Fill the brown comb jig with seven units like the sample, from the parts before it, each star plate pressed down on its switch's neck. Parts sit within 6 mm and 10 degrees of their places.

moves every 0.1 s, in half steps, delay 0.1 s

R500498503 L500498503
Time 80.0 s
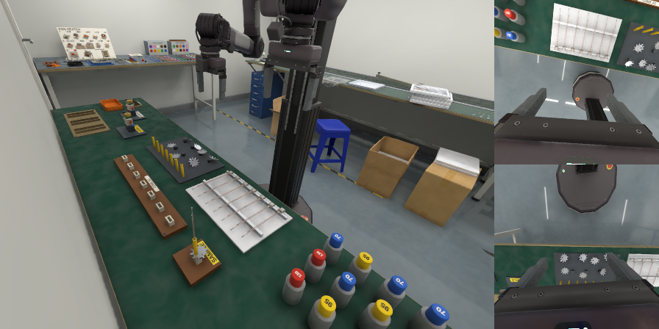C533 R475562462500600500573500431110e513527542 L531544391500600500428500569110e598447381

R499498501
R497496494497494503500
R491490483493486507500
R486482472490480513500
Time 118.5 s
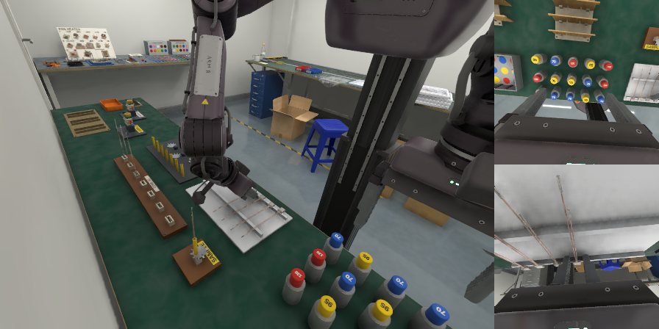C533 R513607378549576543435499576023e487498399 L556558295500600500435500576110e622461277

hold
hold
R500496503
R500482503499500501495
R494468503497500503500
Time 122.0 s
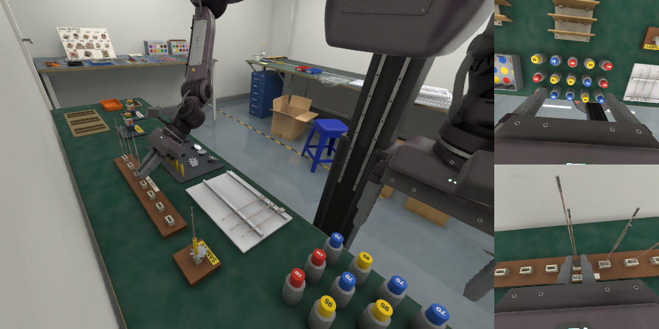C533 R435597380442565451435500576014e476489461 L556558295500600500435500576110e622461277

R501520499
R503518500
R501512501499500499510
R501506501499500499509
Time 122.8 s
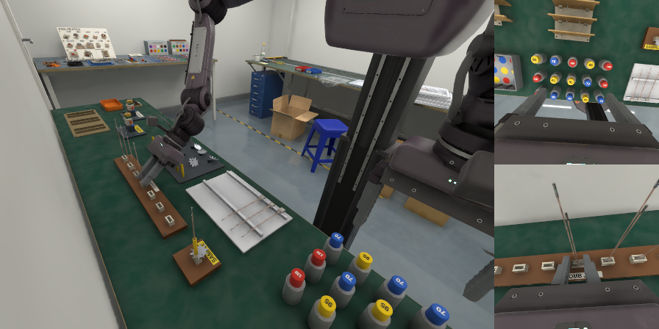C533 R435602380443565451435501576023e476492458 L555558295500600500435500576110e622461277

hold
hold
hold
hold
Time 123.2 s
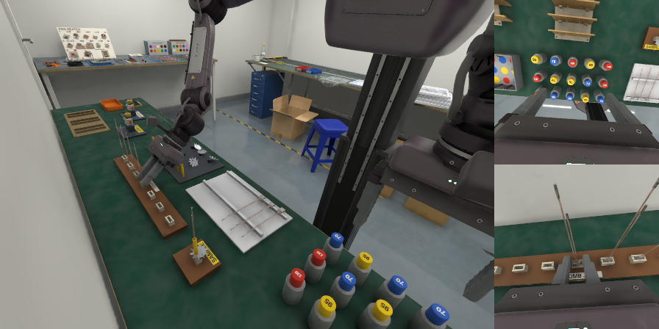C533 R435602380443565451435501576023e476492458 L555558295500600500435500576110e622461277

R500496503
hold
hold
hold
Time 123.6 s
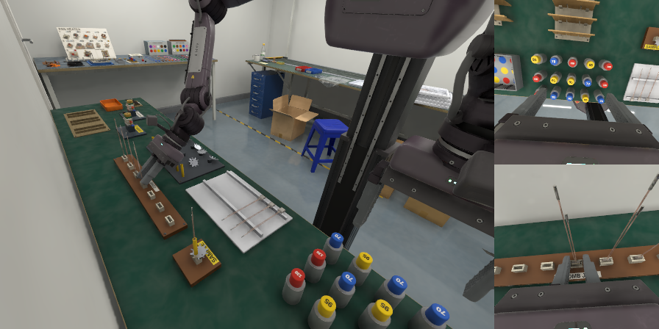C533 R434602380443565451435501576023e476492458 L555558295500600500435500576110e622461277

R514488508
R528476517501500499500e507490532
R552466521508500491500
R576462516517500480500
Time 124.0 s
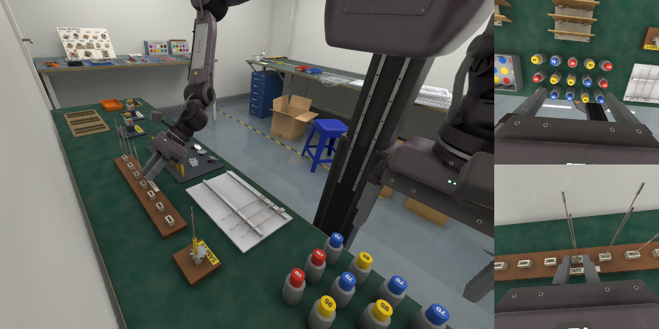C533 R438599383444567452436501576023e477491462 L555558295500600500435500576110e622461277

R588466499524500470500
R590474485531500463500
R596480480535500459500e477484455
R600482481538500456500e471494427
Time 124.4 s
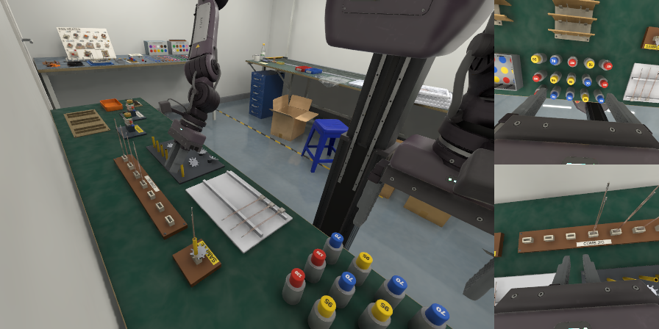C533 R458592382462586467436501576023e477484467 L556558295500600500435500576110e622461277

R602488482539500454500e471502404
R603494484539500454500
R606500484541500456500
R609506484542500454500
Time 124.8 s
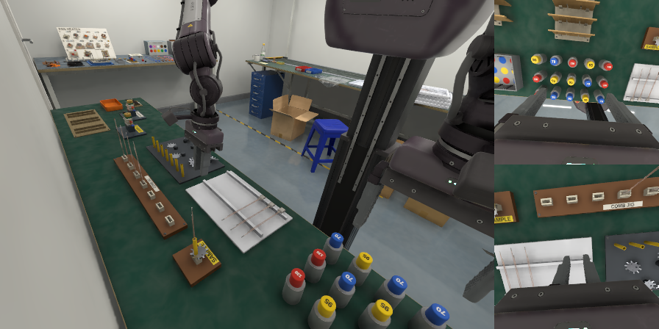C533 R480591378494600493435501576023e471484449 L555558295500600500435500576110e622461277

R607510482541500453500e511524373
R607514482539500454500e522516367
R605514482538500456500e535512365
R600512484537500457500e550512367
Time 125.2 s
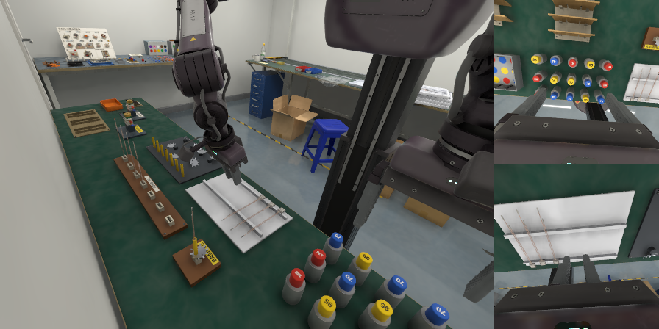C533 R504594374528593524435500576023e473488422 L555558295500600500435500576110e622461277

R579508485529500464500e554514394
R554504491518500476500e545518426
R530502498510502487500e528510460
hold
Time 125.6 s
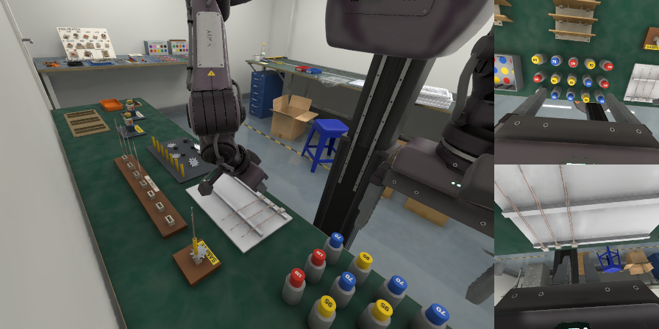C533 R518595371547579540435500576023e483492400 L556558294500600500435500576110e622461277

R501500504
hold
hold
hold
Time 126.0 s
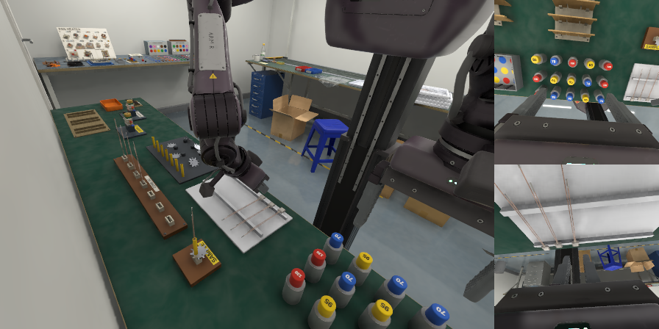C533 R519596371548577541436500576023e485492399 L556558295500600500435500576110e622461277

R501508501501498499500
R500520503
R500534503
R499542501499500499500
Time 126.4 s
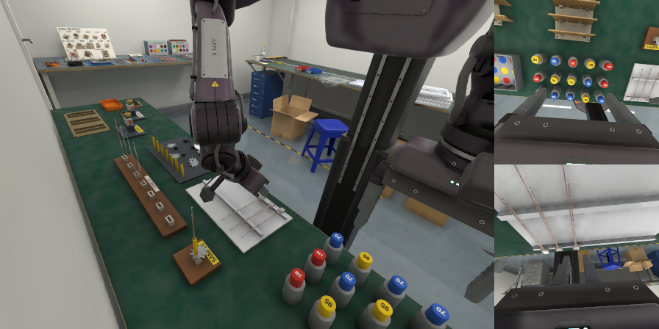C533 R519599371549577542435500576023e486493397 L556558295500600500435500576110e622461277

R501538501
R501524501500500500486
R501512504
hold
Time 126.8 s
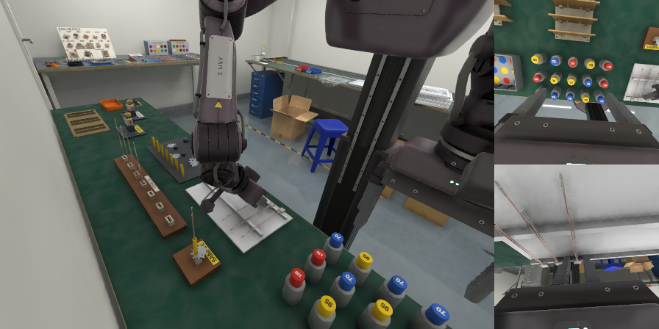C533 R519606370549576542435500576023e492499394 L556558295500600500435500576110e622461277

R500498503
hold
hold
R501496504
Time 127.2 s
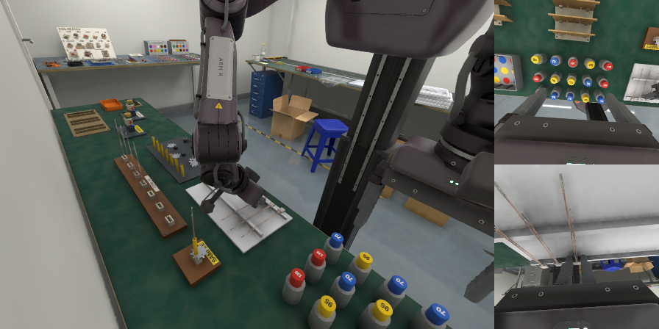C533 R519606370549576542435500576014e492499393 L556558295500600500435500576110e622461277

R501482504500500500495
R493468504497500503500
R465458504487500516500
R435456503476500530500
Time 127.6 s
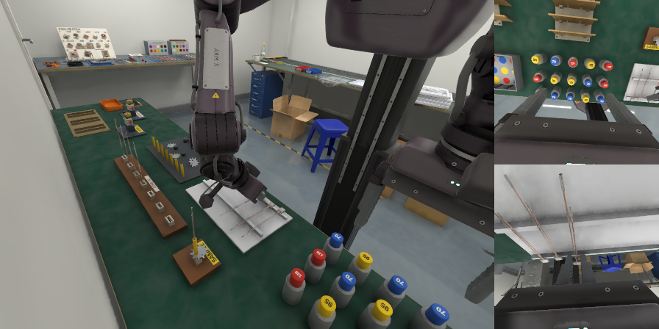C533 R518602371547578541435500576014e489496395 L556558295500600500435500576110e622461277

R417458502468500538500
R410464503463500540500
R408470502463500543500
R409476501462500544500
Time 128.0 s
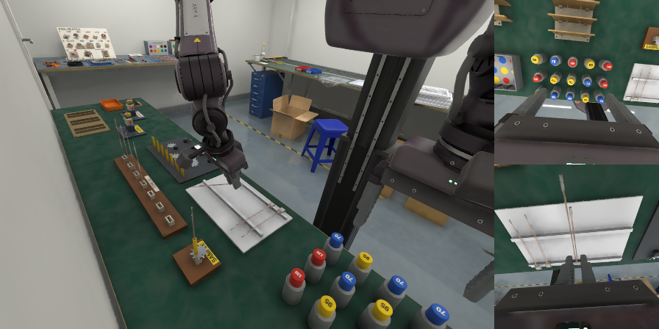C533 R499593371521596518435500576014e474483414 L555558295500600500435500576110e622461277

R408482499462500544500
R407490501463500543500e488476572
R408500499463500543500e495492568
R408506499462500544500e502516581
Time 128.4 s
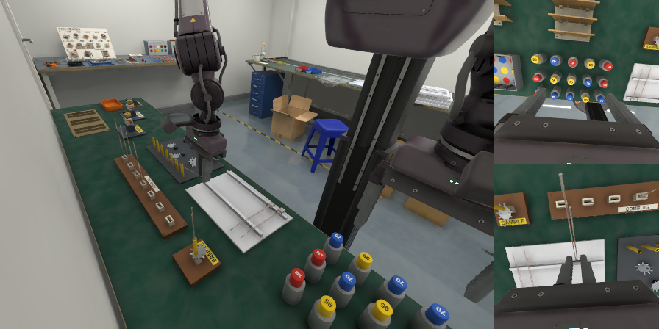C533 R478590370488599490435500576014e469476432 L556558295500600500435500576110e622461277

R408512499462500544500e509534585
R408514499462500544500e517546579
R407516501462500544500e522552564
R412516503466500543500e521552538
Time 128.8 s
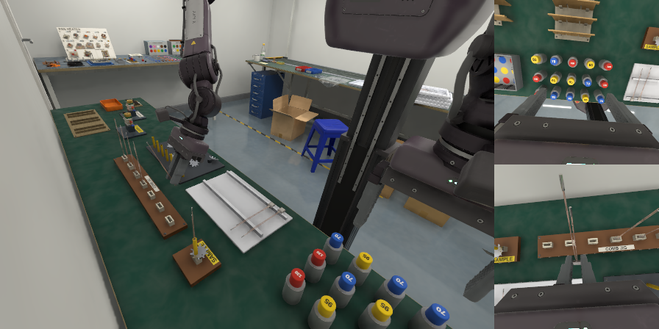C533 R457593369458583464435501576014e471481450 L556558295500600500435500576110e622461277

R434510505475500534500e516544513
R459506502482498521500e511534503
R482504499490498510500e507522499
hold
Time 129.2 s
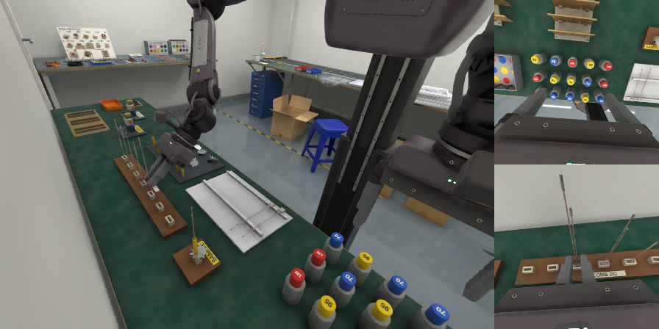C533 R445595369443566451435500576014e475490456 L555558295500600500435500576110e622461277

hold
hold
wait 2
R500510500501500501500
R500520500
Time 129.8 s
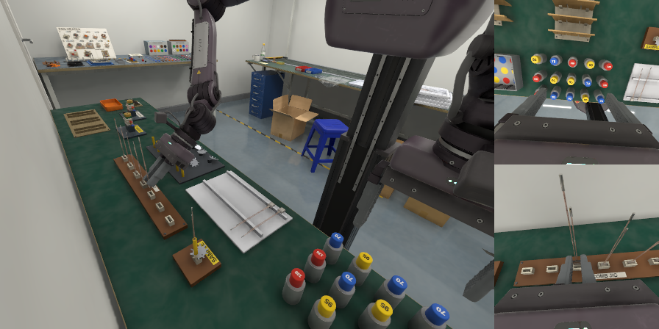C533 R444595369442565450435500576014e475491456 L555558295500600500435500576110e622461277

R503524500501498501500
R501522501
R503518500
R501514501501500499510
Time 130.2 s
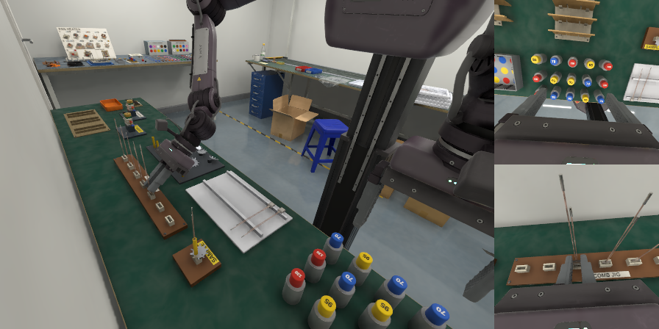C533 R444600369442565451434499576014e475494453 L555558295500600500435500576110e622461277

R501506501501500499509
R501500501500500500500
hold
hold
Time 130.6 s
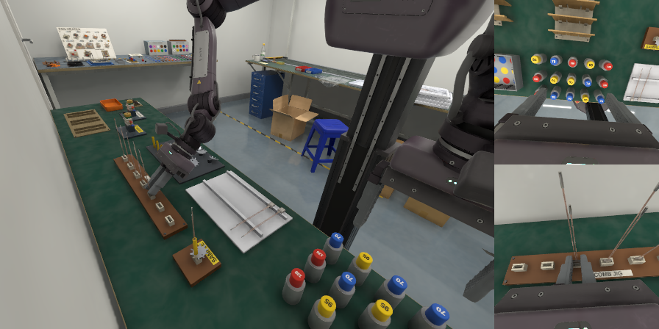C533 R444602369442565451435499576016e476495452 L556558295500600500435500576110e622461277

hold
hold
hold
R513488510
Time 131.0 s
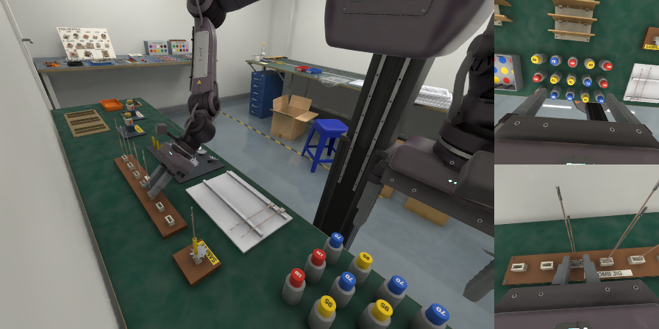C533 R444602369442565451435499576023e476495452 L555558295500600500435500576110e622461277

R527476518501500499500
R551466522507500490500
R575462518517500480500
R582468505524500470500
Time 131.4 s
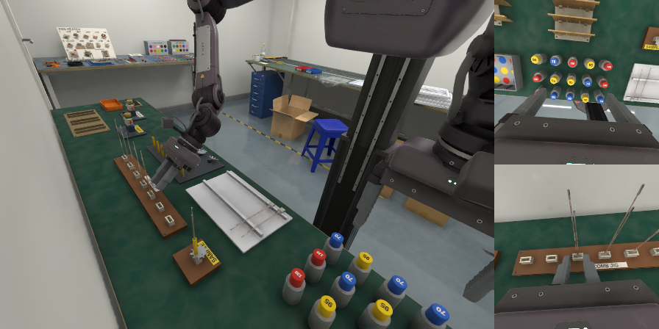C533 R448599372443567452435499576023e475492457 L555558295500600500435500576110e622461277

R581476492528500466500
R582480488531500463500e483486452
R586484487534502460500e477488421
R588486488537502460500e482498407
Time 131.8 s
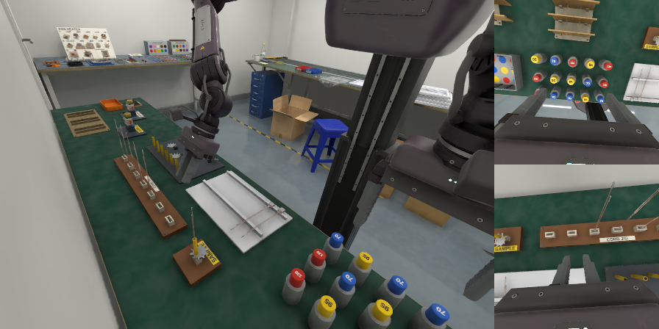C533 R468592372464588468434500575023e473487456 L556558295500600500435500576110e622461277

R593492491539502457500
R599498491539502454500
R603504489541502453500
R602510488541500453500
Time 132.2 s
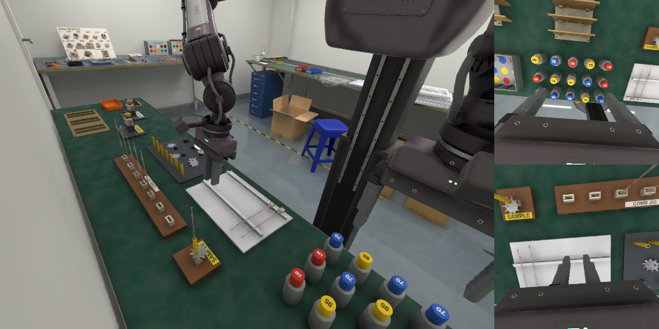C533 R488591369494600494435500576023e472488436 L556558295500600500435500576110e622461277

R603514487539500454500e532518380
R602514488538502456500e539502375
R596512488538502456500e554504374
R586510490534500460500e566510385
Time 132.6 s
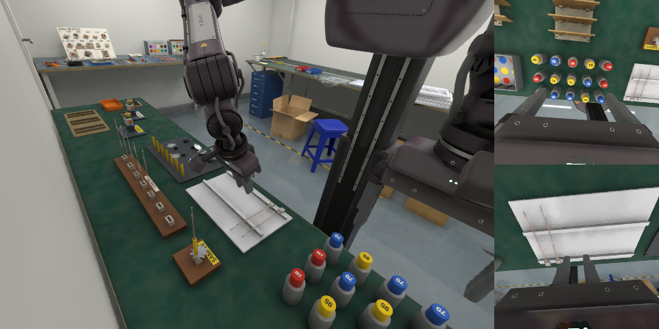C533 R508593366525595521435500576023e478492411 L555558295500600500435500576110e622461277

R562506491522500472500e559508415
R537502497513500484500e541506447
R516500501e520504477
R503500506501500499500e508502491
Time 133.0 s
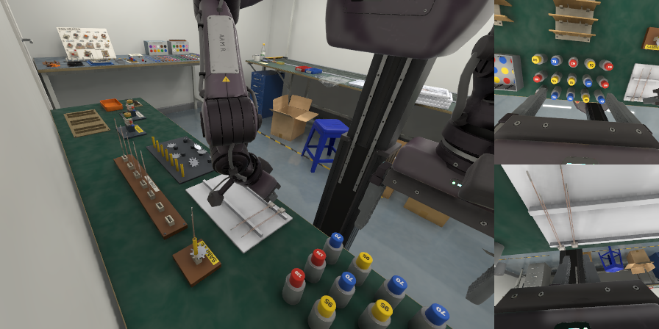C533 R525596364547578541435499576023e489493393 L556558294500600500435500576110e622461277

hold
hold
R501508501499500499500
R501520501
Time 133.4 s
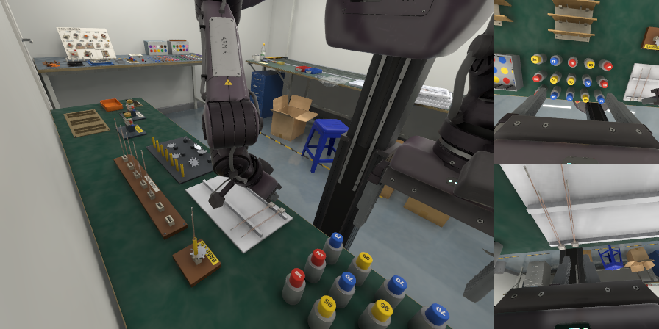C533 R525596364548577542435499576023e490493392 L556558295500600500435500576110e622461277

R503534503501500499500
R503542503
R501536501
R500524503499500499486
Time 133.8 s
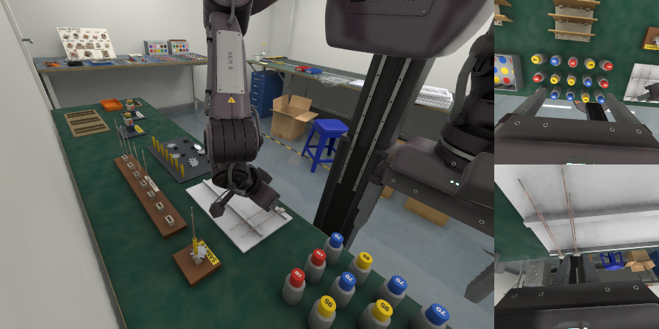C533 R525603364549576542435500576023e495498389 L556558295500600500435500576110e622461277

R499510504
hold
R500498503
hold
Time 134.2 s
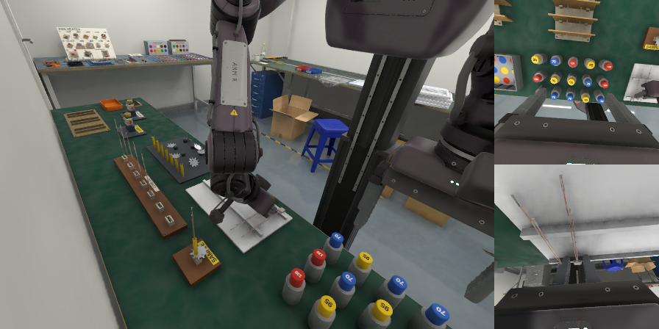C533 R525606363549576542435500576023e498500388 L556558295500600500435500576110e622461277

hold
R501496504
R501482504500500500495
R493468504497500503500
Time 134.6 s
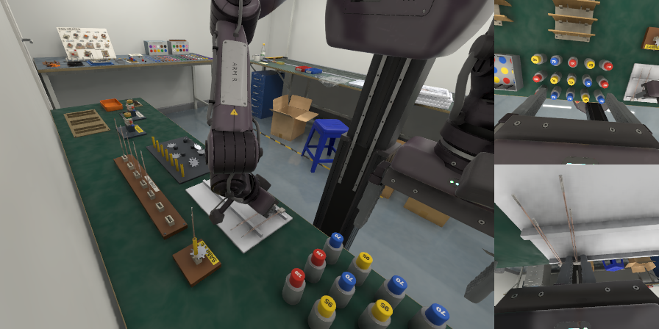C533 R525606363549576542435500576014e498500388 L556558295500600500435500576110e622461277

R468460504487500516500
R438454503476500530500
R419458499468500538500
R414464496465500541500
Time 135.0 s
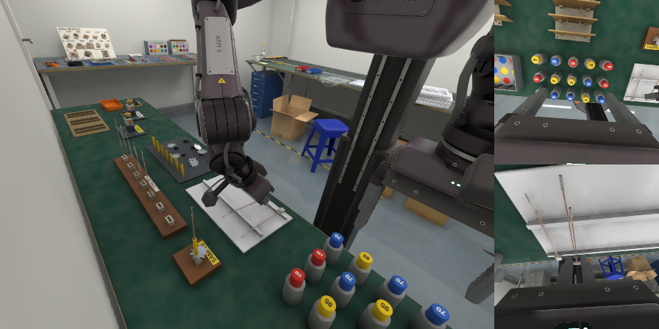C533 R520600363542583537435500576014e485492398 L556558294500600500435500576110e622461277

R414470493463500543500
R414474493462500544500
R412482495462500544500e472464565
R411490496463500543500e481474560
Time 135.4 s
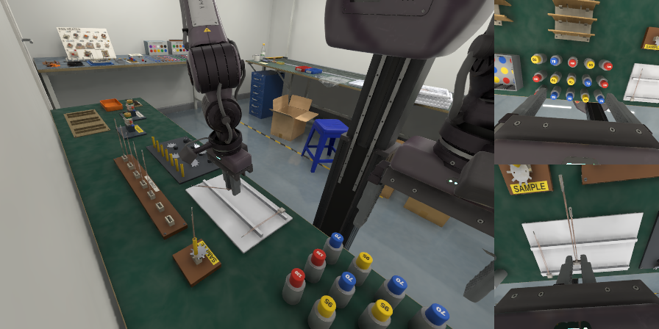C533 R498591361509599507435500576014e473481415 L556558295500600500435500576110e622461277

R411500496463500543500e488490555
R411506496462500544500e490504561
R411512493462500544500e498530571
R412516495462500544500e503544574
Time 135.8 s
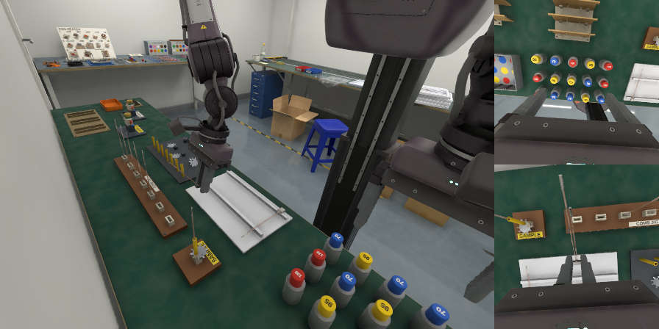C533 R478591360476595479435500576014e470477428 L556558295500600500435500576110e622461277

R412516498463500543500e509544559
R419514499466500540500e510540527
R438510500473500533500e509532503
R459506499483498523500e508530497
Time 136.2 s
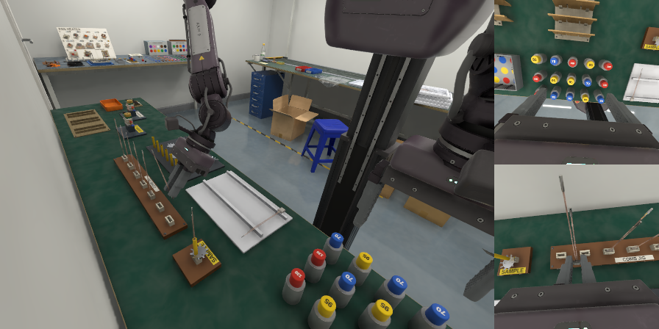C533 R459594359449574457436501577014e471486441 L555558295500600500435500576110e622461277

R480502497490498513500e506520497
Re503510497
R501500501
hold
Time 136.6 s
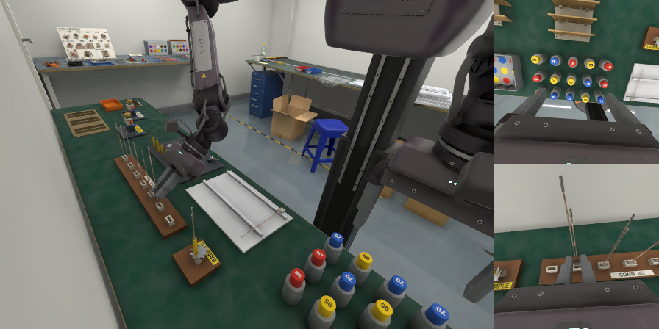C533 R453595358442564450435500576014e472490441 L556558295500600500435500576110e622461277

R501500501
R501508499
R501518499503498500500e506518494
R500522500e508524500
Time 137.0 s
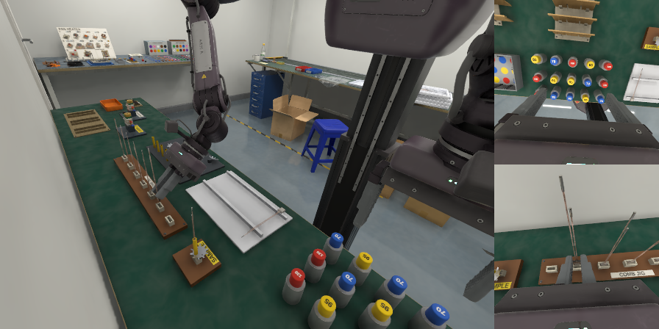C533 R453596358442564450435500576014e472490440 L556558295500600500435500576110e622461277

R503524503e508524500
R501518501e507518496
R501514501500500500510e507516499
R501508501500500500509e506512503
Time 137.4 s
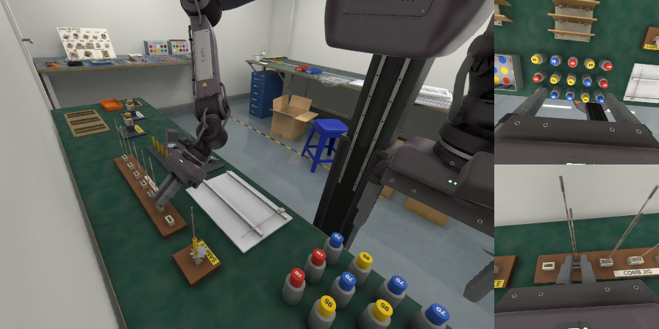C533 R453601358442565451435499576014e474495440 L556558295500600500435500576110e622461277

Re503506500
hold
hold
hold
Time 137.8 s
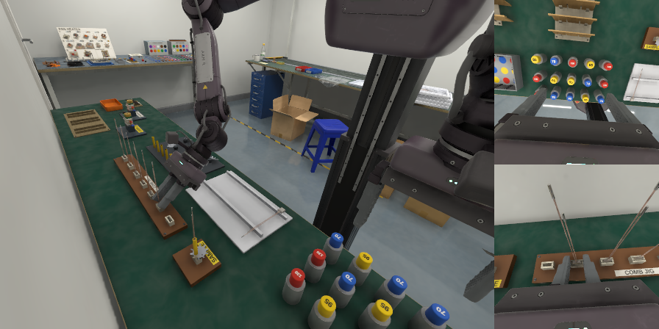C533 R453602358442565451435499576023e475496441 L556558295500600500435500576110e622461277

hold
hold
R510490510e500500514
R524478518501500499500e502498533
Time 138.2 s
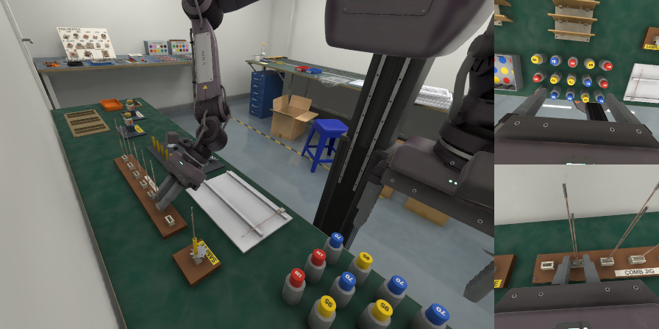C533 R453602358442565451435499576023e475496441 L556558295500600500435500576110e622461277

R545468525507500493500
R562462525513500484500
R569468512521500476500
R568478500525500469500
